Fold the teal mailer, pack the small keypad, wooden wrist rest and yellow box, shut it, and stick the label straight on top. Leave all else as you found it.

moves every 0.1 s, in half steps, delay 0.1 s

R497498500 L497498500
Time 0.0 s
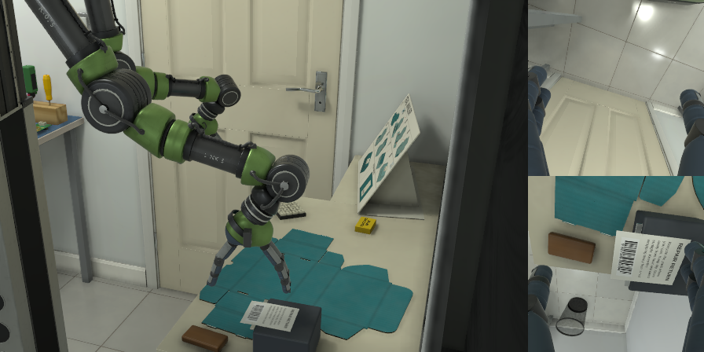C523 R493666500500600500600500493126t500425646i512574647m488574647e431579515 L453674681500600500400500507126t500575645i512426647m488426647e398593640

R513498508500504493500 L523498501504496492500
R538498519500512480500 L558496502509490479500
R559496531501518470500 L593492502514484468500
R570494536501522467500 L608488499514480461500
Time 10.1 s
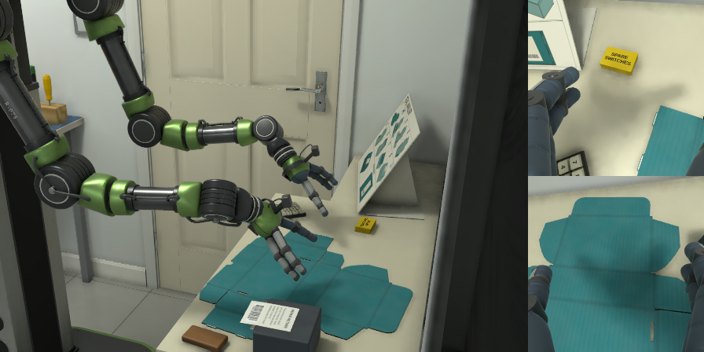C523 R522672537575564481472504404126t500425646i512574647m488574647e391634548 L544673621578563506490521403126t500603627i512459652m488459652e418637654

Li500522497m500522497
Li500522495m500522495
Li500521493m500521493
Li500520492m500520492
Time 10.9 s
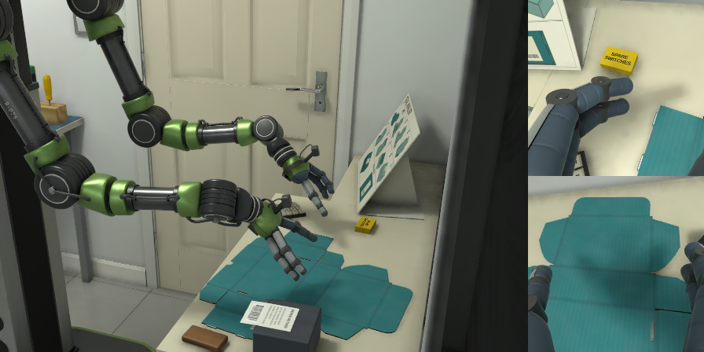C523 R522672537575564481472504404126t500425646i512574647m488574647e391634548 L544673621578563506490521403078t500604626i512509636m488509636e418637654

R516544484 L517544486i500506492m500506492
R527572473 L527572476i500504493m500504493
R534586468 L533586471i500503493m500503493
R529582472 L527580476500502500500i500503493m500503493
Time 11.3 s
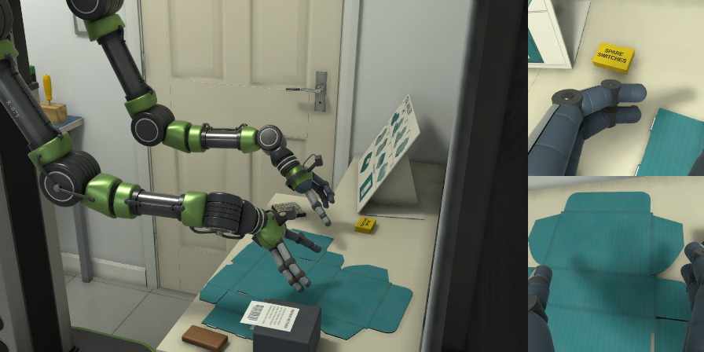C523 R526680534575564481473504404126t500425646i512574647m488574647e394632547 L547681618578563506490521403070t500604626i512517627m488517627e420636653

R516568481 L517566486i500502493m500502493
R506552491 L505552494i500502493m500502493
R500544497 L499542498i500502493m500502493
R492532503 L490530503i500501493m500501493
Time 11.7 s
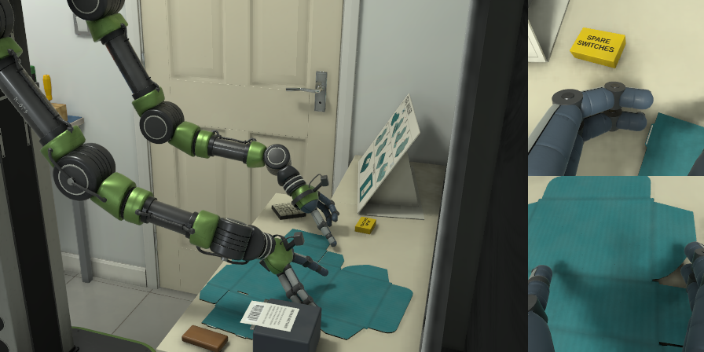C523 R529692531575564481472504404126t500425646i512574647m488574647e403626544 L550693616578563505489521403067t500604626i512520618m488520618e427633651

R480518510 L475518506i500501493m500501493
R466506517500498500500 L455508513500498500500i500501493m500501493
R453504524501496502500 L433504523500494500500t500498502i500500494m500500494
R447504529503494500500 L419502531501494502500t500495504
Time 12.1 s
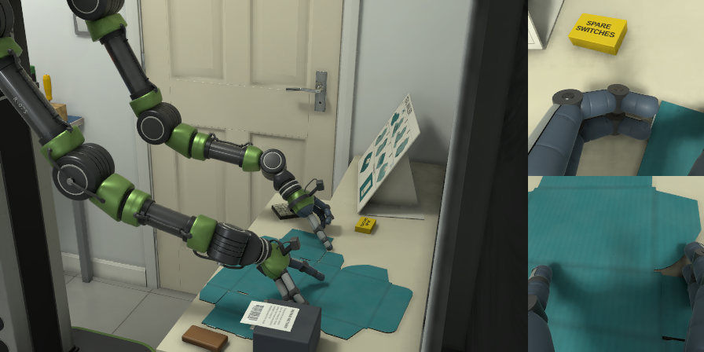C523 R526695532575563481473503404126t500425646i512574647m488575646e403627544 L546696617578562506491520402066t500604626i512521609m488521609e425634651

R443502531503492500500 L412502536501494502500t500493506
R443502534503492500500m500498501 L412502536503494500500t500492507
R441502535503492500500 L412504536503492500500t500492507
R441502535503492500500m500498501 L412504536503492500500t500493506
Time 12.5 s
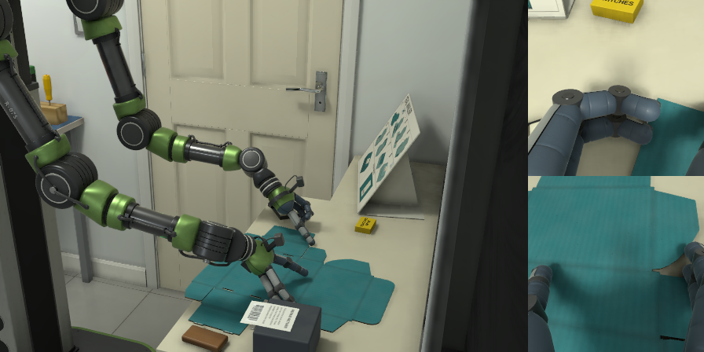C523 R518695537576564485478503403126t500425646i512574647m488575646e392633547 L533695622577563509496519402060t500598632i512521606m488521606e410640655

R440504533503490500500m500497501 L411506537504492502500t500497503
R440504533503490500500 L411506537506494501500t500505496
R440504533504492502500 L411506537506494501500t500513487
R449502529504494502500 L426506531506494501500t500514486
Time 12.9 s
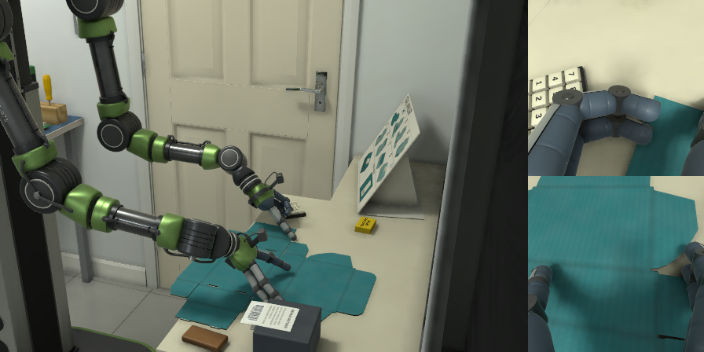C523 R509695543577563489484503401126t500425646i512574647m488575646e382637549 L519695628577563513502519402060t500598632i512521606m488521606e395642659

R467502519 L451504518
R490496507m500496502 L486494508
R510484497m500495502 L517482503
R504472492500498497500m500494502 L540468498499506498500t500500501
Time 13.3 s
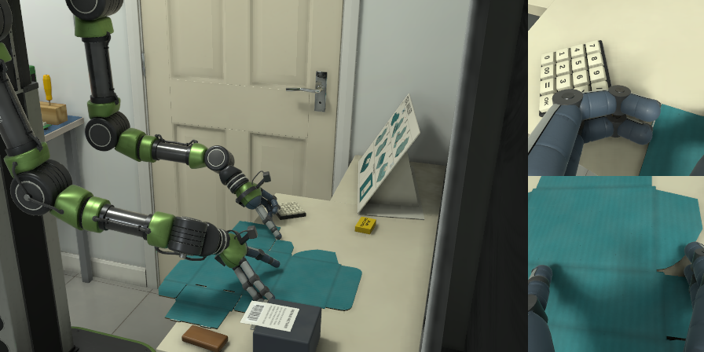C523 R504695546576564491486503401126t500425646i512574647m488576646e377639551 L512696632576563516504520402070t500608622i512521606m488521606e386643661

R476460490498494494500m500498501 L559454492495510494500t500496505
R437466491496490488500m500501500 L569460487489518488500
R405482492493486483500m500502499 L576478485484526482500
R387498490490484480500 L580498484479532478500
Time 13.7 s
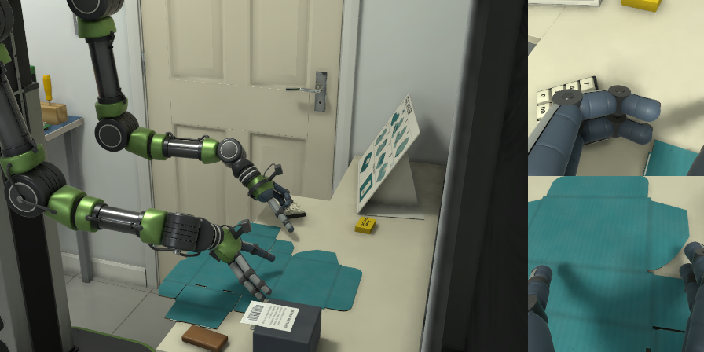C523 R499689544579561493490503401126t500425646i512574647m488573647e373640551 L522689630580560508498517401067t500605625i512521606m488521606e392643660

R381506489490484480500 L584508484477532475500
R380510490490484480500m500501500 L588512481477534475500
R380510490490484480500 L588512479479534474500
R388514492490484480500 L581514476481528477500
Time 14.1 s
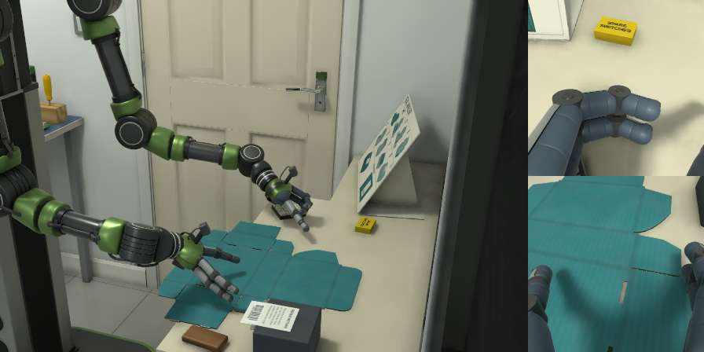C523 R479690542586551498499498400126t500425646i512574647m488574647e354643555 L537691626586548485480505402067t500604626i512521606m488521606e407640659

R405522494493488483500 L569524473486520483500
R430532499495492489500 L549526475493512490500
R457542502 L526518484496506495500
R477540502498498497500
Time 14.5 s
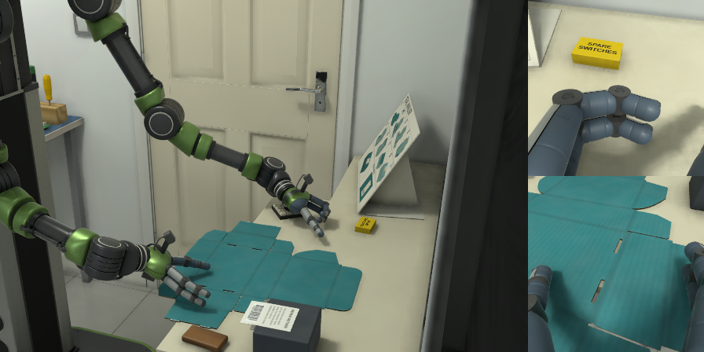C523 R464694542590543502506493400126t500425646i512574647m488574647e342642561 L549695622588538472469500405067t500604626i512521606m488521606e428633659

hold
hold
L499500498
hold
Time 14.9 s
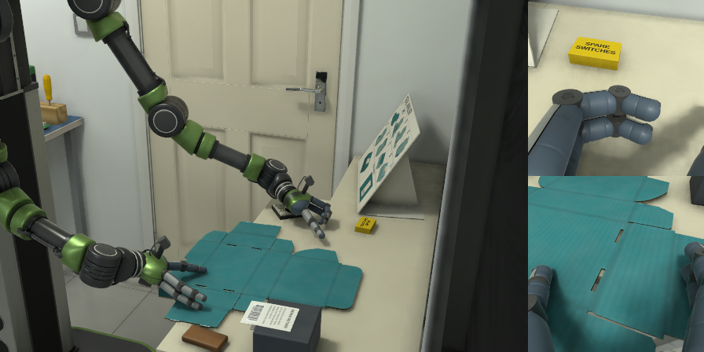C523 R463696542591540503506493400126t500425646i512574647m488574647e342642561 L549695621588537471469500405067t500604626i512521606m488521606e431631658

hold
Rm500499500
hold
L499498498
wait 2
R494516502494498505500 L497500490
